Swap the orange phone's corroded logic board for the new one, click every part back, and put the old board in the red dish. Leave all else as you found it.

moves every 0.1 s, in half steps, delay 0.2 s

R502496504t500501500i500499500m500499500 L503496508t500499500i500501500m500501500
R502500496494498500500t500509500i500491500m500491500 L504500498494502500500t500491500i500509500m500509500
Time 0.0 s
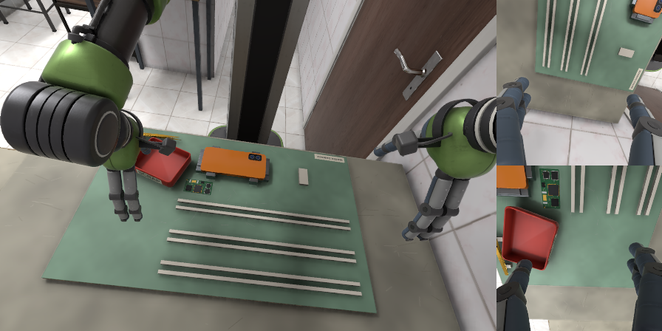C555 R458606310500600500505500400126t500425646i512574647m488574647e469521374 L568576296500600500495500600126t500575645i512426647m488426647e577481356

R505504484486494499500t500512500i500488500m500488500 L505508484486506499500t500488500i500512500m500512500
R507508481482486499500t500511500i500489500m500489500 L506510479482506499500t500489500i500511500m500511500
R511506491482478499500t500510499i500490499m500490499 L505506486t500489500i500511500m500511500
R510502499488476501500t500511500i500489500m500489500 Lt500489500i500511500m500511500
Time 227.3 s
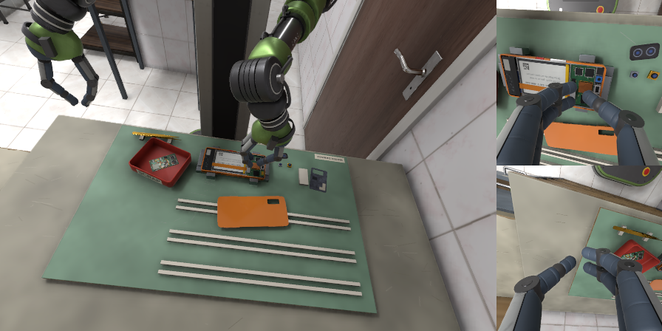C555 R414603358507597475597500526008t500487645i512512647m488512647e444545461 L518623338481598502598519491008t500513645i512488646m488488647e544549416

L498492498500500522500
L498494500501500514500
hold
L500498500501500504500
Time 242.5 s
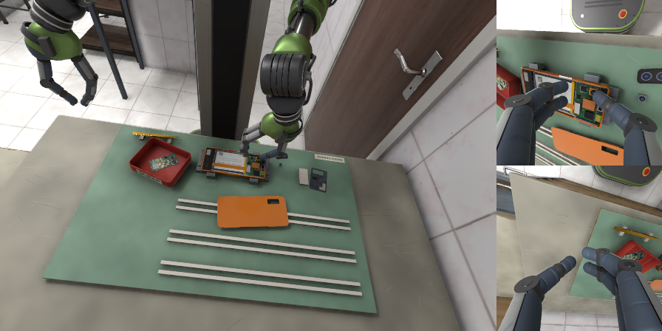C555 R413603358507597475597500526008t500487645i512512647m488512647e444545461 L518623345462593503592538491034t500528646i512477647m488477647e549550426

L504474497t500514500
L494482489501500496500t500495500
L481496475500500490500t500479499
L474512470501500485500t500477498
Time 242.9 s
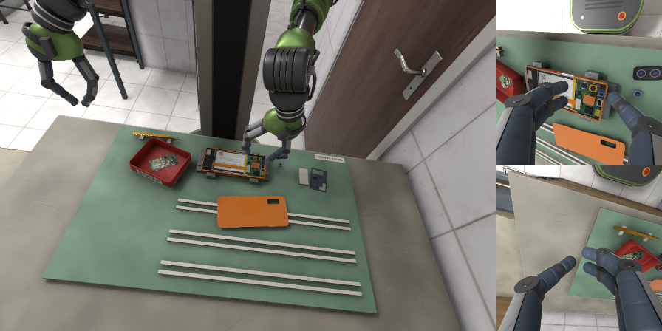C555 R414602358507597475597500526008t500487645i512512647m488512647e444545461 L519620344463593503592537492055t500549648i512477647m488477647e549550426

L474516472501502485500t500484498
L482514481
hold
L498502498500500498500
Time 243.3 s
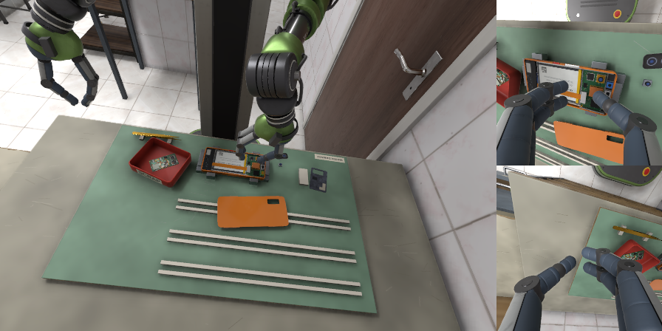C555 R414602358507597475597500526008t500487645i512512647m488512647e444545461 L515621340469595504595531492033t500527646i512477647m488477647e546549419

hold
hold
hold
L502506500
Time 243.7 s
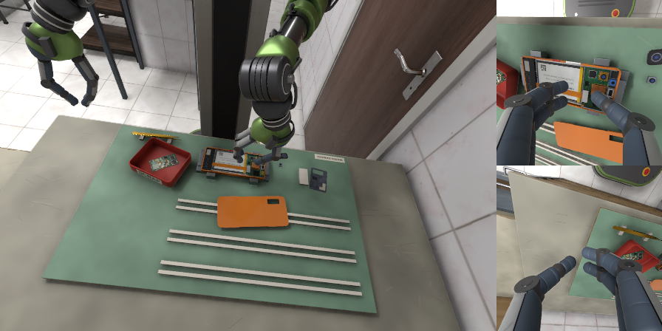C555 R414602358507597475597500526008t500487645i512512647m488512647e444545461 L514622339471596504595529491030t500525646i512477647m488477647e545549417

L504514501
L506520501
L509520502
L509520504
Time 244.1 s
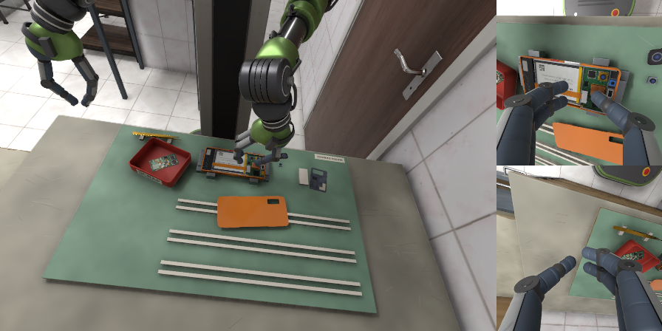C555 R414603358507597475597500526008t500487645i512512647m488512647e444545461 L514623339471596504595529491030t500525646i512477647m488477647e545549417

L507524507
L505528507
L503532507t500505502
L503530507t500508503
